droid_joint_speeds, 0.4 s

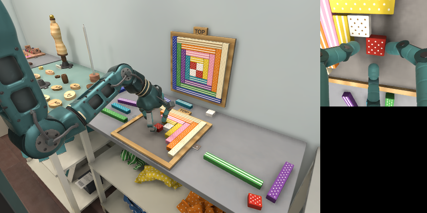R joints -32 -4 112 -24 -64 -143, 418 159 32, 16 9 -98, -99 3 -16, 40, tips 0 -33 152, 26 15 152, -19 11 150. Torso joints 710. Base. Camera 216 -421 472, 31 80 -52, 93 -38 -3

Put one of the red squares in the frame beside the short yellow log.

[-0.01, 0.11, -0.11, -0.02, 0.02, 0.02, 0.71, 0.000, 0.003, 0.000, 0.003, -0.001, 0.000, -0.015, 0.007, 0.005, 0.000, 0.000, 0.000, 0.000]
